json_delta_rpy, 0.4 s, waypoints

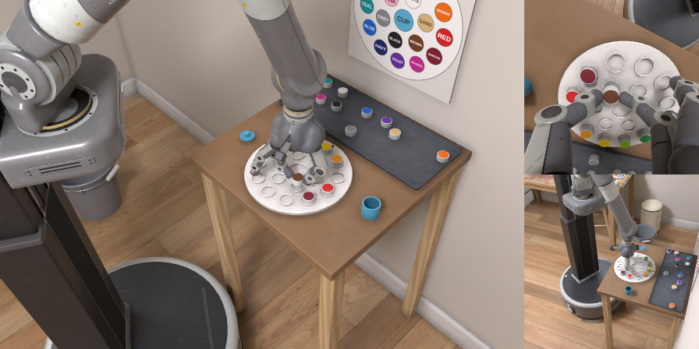R 502 -17 858, -2 2 -100, -76 65 2, 23, tips 0 -25 175, 30 95 176, 0 21 177, -30 101 174. Base. Camera 312 -786 1687, 10 69 -72, 98 -21 -7

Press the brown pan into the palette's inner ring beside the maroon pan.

{"arm": {"position": {"x": 0.1, "y": 1.3, "z": -19.7}, "grip": 0.04, "thumb": {"thumb_x": 0.0, "thumb_y": 24.6, "thumb_z": -10.2}, "index": {"index_x": 0.0, "index_y": 1.5, "index_z": -0.8}, "middle": {"middle_x": 0.0, "middle_y": -34.1, "middle_z": -16.0}, "ring": {"ring_x": 0.0, "ring_y": -1.8, "ring_z": 0.6}}, "base": {"forward": 0.4, "left": 0.0, "turn_left": -0.1}}
